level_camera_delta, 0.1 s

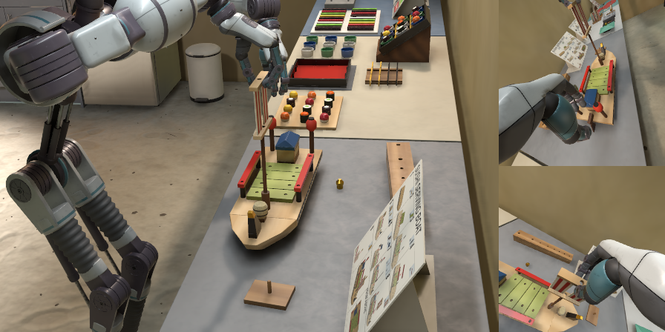R -7 575 1617, 1 100 3, 97 0 -26, 16, tips 22 38 153, 33 74 155, 10 74 153. L 31 753 2039, -1 100 -2, -34 2 94, 46, tips 21 -25 153, 33 -91 155, 9 -92 155. Base. Camera 1000, -3 45 89, 100 6 0

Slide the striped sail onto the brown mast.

R500504501501499502485t504525491i498485494m498490496 L500500500t500500500i500499500
